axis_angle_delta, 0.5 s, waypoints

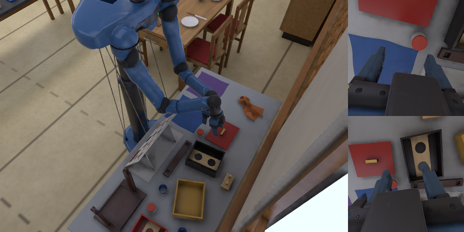R 591 -161 303, 25 -3 -97, -2 -100 3, 59. L 482 -16 166, -1 1 -100, -7 -100 -1, 77. Base. Camera 710 -964 1531, -26 52 -82, 89 45 0

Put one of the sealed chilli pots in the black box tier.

right position: 0.0 0.0 0.0; rotation: 0.66 -0.75 0.01 0.1
left position: -1.8 -4.3 -9.8; rotation: -0.12 -0.13 -0.99 2.8; gripper: 7.3
base: 0.0 0.0 0.0
